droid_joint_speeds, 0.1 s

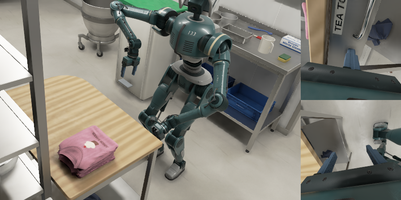R joints 98 57 -123 136 64 -67 -6, 325 -208 866, 15 0 -99, -99 0 -15, 85. L joints 45 38 -103 80 -45 -54 41, 540 212 713, 95 -6 -31, -31 -1 -95, 0. Torso joints 397. Base. Camera 1490 1016 1892, -62 -53 -58, -72 68 14

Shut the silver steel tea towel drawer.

[0.00, 0.00, 0.00, 0.00, 0.00, 0.00, 0.00, 0.22, -0.02, -0.06, 0.02, -0.13, -0.10, 0.01, 0.11, 1.00, 0.000, 0.000, 0.000, 0.00]
